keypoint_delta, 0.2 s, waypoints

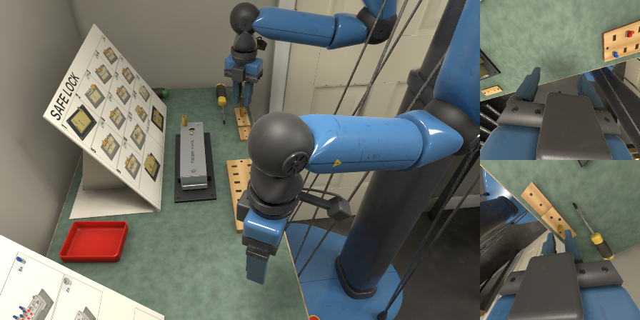R 19 501 821, 0 100 0, -92 0 38, 21. L 50 461 294, 0 100 0, 37 0 93, 75. Base. Camera 575, 1 67 74, 100 -2 0

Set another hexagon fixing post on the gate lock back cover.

R500505500 L500500500 B500500500
